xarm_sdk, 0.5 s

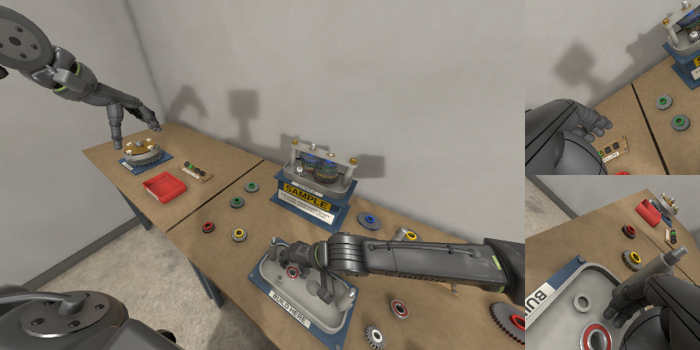R 376 42 49, 0 0 -100, 25 97 0, 39, tips 13 12 105, 20 64 105, 5 64 106, -9 35 47, -18 35 43. L 364 438 395, 0 0 -100, -100 0 0, 81, tips 13 10 103, 18 -89 104, 3 -90 105, -11 -90 102, -24 -88 86. Base. Camera 132 35 571, 73 30 -62, 39 -92 0
right.set_servo_cartesian([375.6, 41.5, 49.1, -179.9, 0.0, 165.4])
right.set_gripper_position(414)
right.move_thumb(12.6, 12.5, 104.8)
right.move_index(20.0, 64.3, 105.3)
right.move_middle(4.7, 64.4, 105.6)
right.move_ring(-8.8, 35.2, 47.4)
right.move_little(-18.2, 35.0, 42.6)
left.set_servo_cartesian([364.2, 437.8, 394.7, 179.9, -0.1, -90.0])
left.set_gripper_position(850)
left.move_thumb(12.6, 10.4, 103.3)
left.move_index(17.7, -89.1, 104.2)
left.move_middle(3.4, -89.6, 105.2)
left.move_ring(-10.5, -90.1, 102.1)
left.move_little(-23.6, -87.9, 85.7)
base.move(0.0, 0.0, 0.0)

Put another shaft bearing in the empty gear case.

right.set_servo_cartesian([375.1, 40.7, 57.6, -179.8, 0.0, 165.4])
right.set_gripper_position(550)
right.move_thumb(12.5, 7.3, 104.8)
right.move_index(20.0, 71.2, 105.3)
right.move_middle(4.7, 71.4, 105.5)
right.move_ring(-8.7, 34.2, 54.2)
right.move_little(-18.3, 33.7, 48.2)
left.set_servo_cartesian([363.9, 437.9, 394.8, 179.8, -0.1, -90.0])
base.move(-0.1, -0.1, 0.0)
